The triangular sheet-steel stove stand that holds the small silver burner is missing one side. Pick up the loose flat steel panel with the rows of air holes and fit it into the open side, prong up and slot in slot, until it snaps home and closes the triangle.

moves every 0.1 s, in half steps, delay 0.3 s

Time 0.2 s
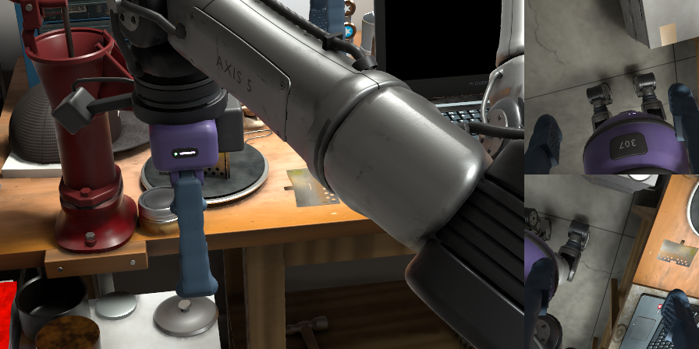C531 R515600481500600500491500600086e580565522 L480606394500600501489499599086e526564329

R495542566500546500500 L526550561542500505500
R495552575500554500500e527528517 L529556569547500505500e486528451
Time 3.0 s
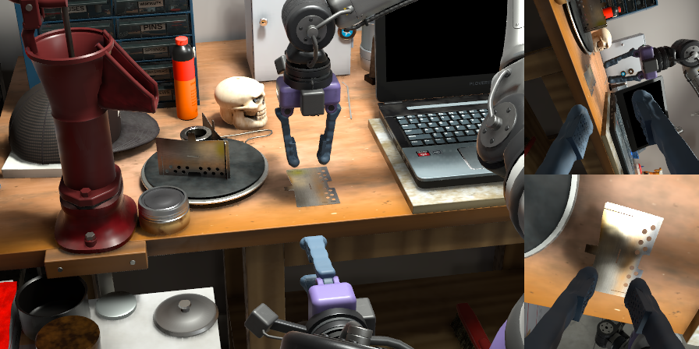C531 R513665532500600500599500510028e587580532 L509657459490500599500400500040e505603345

R502526492
R502516477
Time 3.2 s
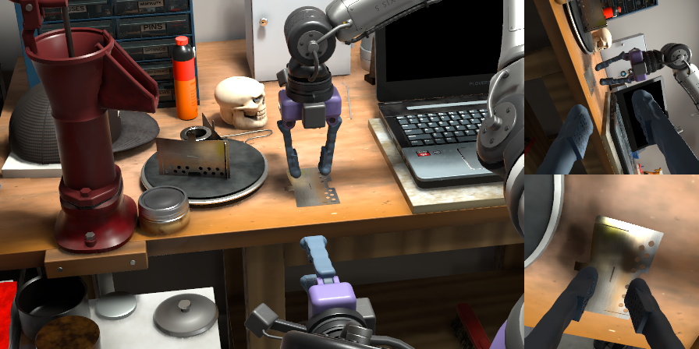C531 R514673536500600500599500510028e585582534 L509657459490500599500400500040e505603345

R505508462
R505508452
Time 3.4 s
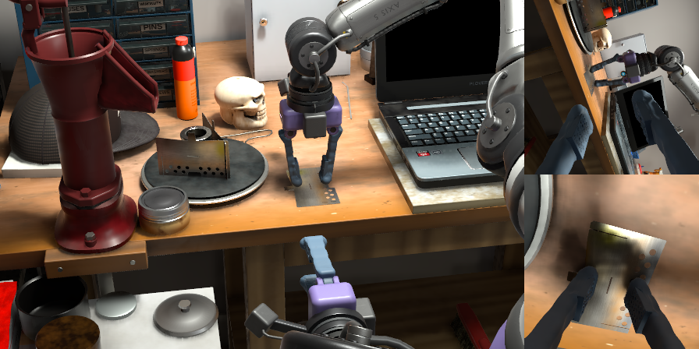C531 R514676535500600500599500510028e585583535 L509657459490500599500400500040e505603345

R506508450
R507508448
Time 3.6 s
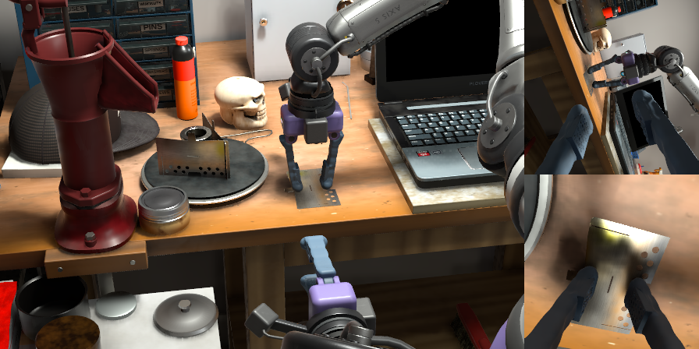C531 R514676531500600501599500510028e584582535 L509657459490500599500400500040e505603345

R507508448
R505508447
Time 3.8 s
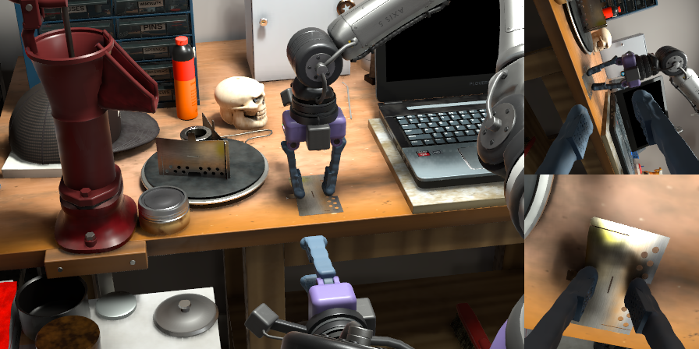C531 R514676527500600501599500510028e584582534 L509657459490500599500400500040e505603345

R505508452
R504508469
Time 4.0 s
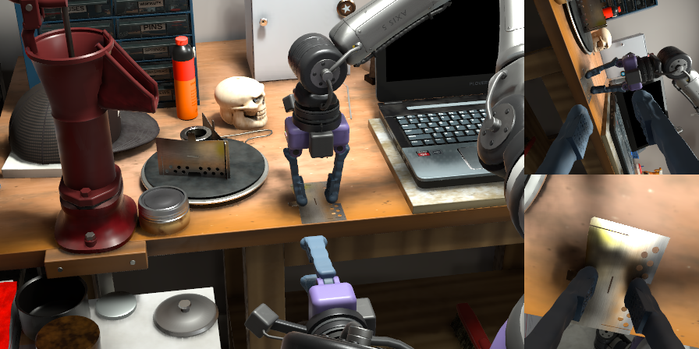C531 R515676522500600501599500510028e584581534 L509657459490500599500400500040e505603345

hold
hold
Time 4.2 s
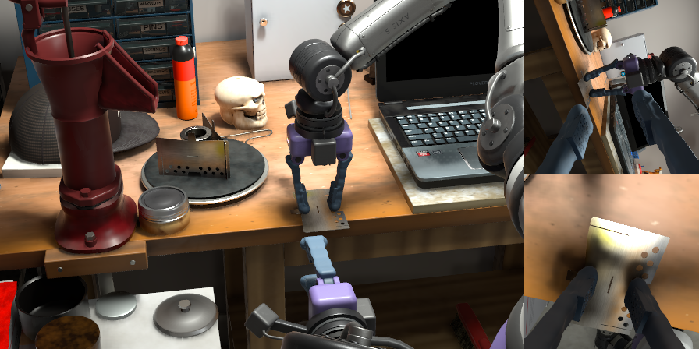C531 R516676517500600501599500510028e583581534 L509657459490500599500400500040e505603345

hold
R502498496
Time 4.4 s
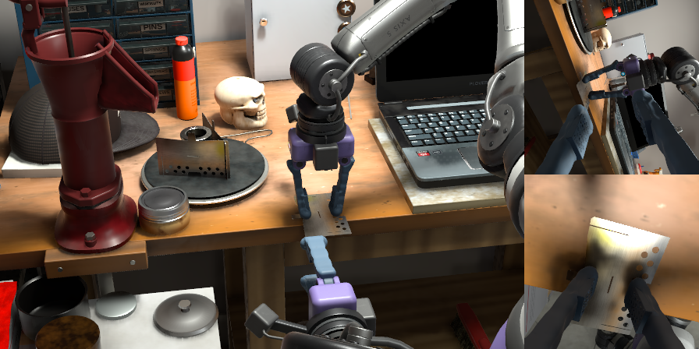C531 R516676515500600501599500510028e583581534 L509657459490500599500400500040e505603345

R503490493498500499540
R502484486500500500540
R501484479500500500540
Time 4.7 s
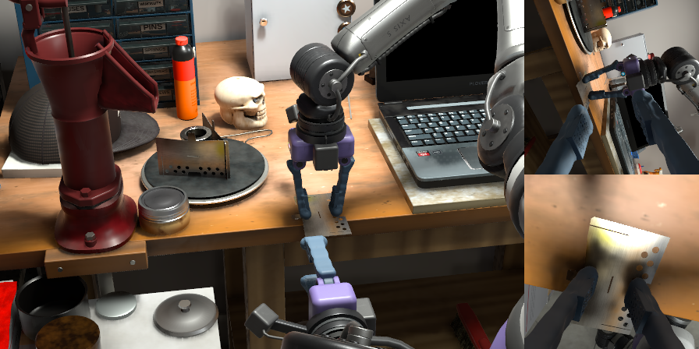C531 R516676514500600500599500510028e583581534 L509657459490500599500400500040e505603345

R503492470500500500540
R505502467500500500522
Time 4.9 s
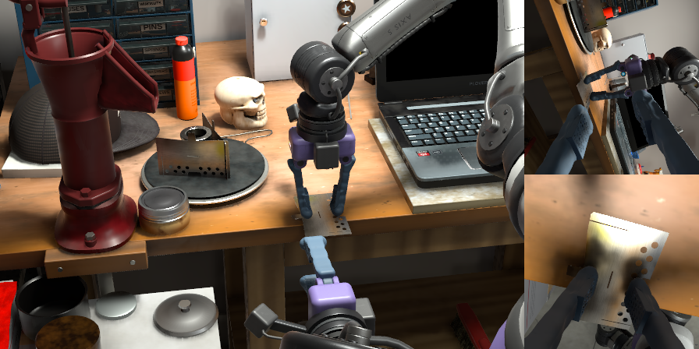C531 R516674513500600500599500510040e583580534 L509657459490500599500400500040e505603345

R506508469
R505516476
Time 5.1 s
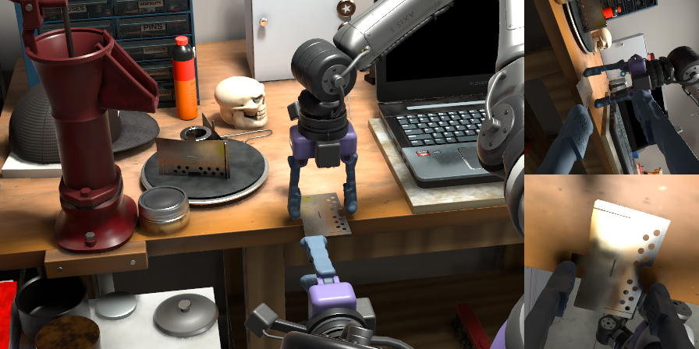C531 R517673510500600500599500510068e583580534 L509657459490500599500400500040e505603345

R502526487
R500534496
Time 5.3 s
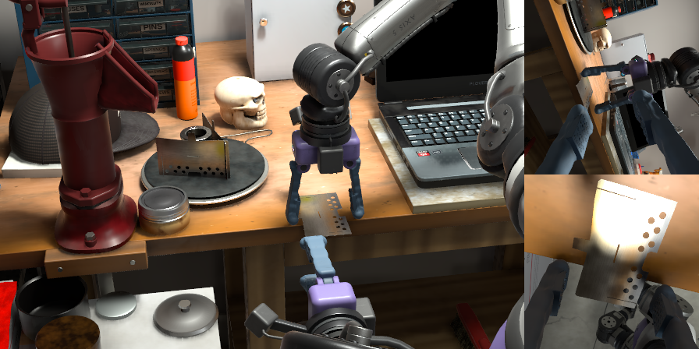C531 R517674507500600500599500510087e583580534 L509657459490500599500400500040e505603345

R500530500
R500522500
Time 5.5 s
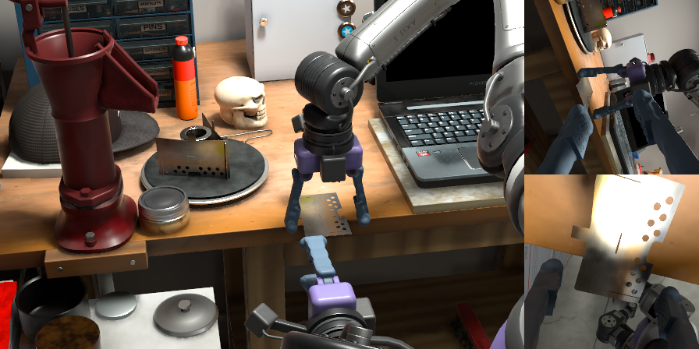C531 R518676505500600501599500510088e581581534 L509657459490500599500400500040e505603345

R500512500
hold
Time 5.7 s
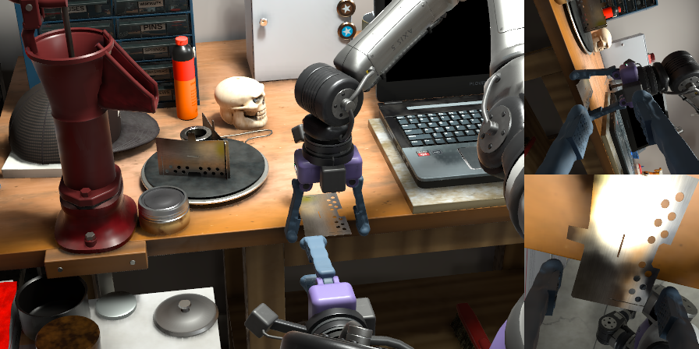C531 R518680504500600500599500510088e578583536 L509657459490500599500400500040e505603345

hold
R500498500500500500460
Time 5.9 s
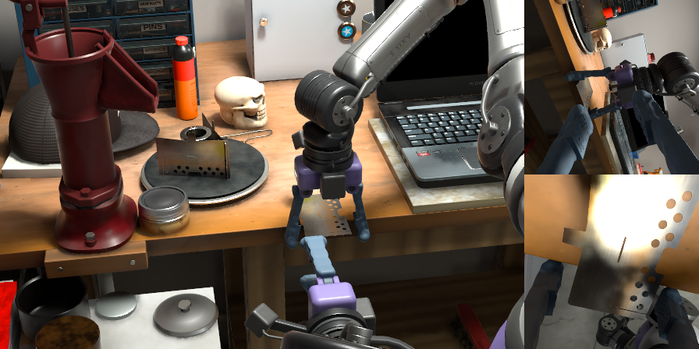C531 R517682504500600500599500510088e577584536 L509657459490500599500400500040e505603345

R500500500500500500460
R500500500500500500460
R500500500500500500460
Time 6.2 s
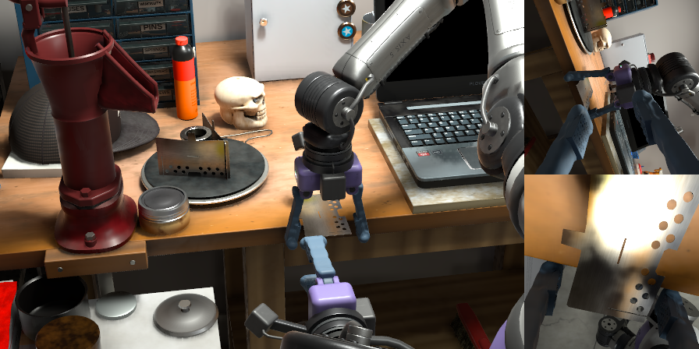C531 R518682504500600500599500510088e577584536 L509657459490500599500400500040e505603345

R500500500500500500490
R500500500500500500490
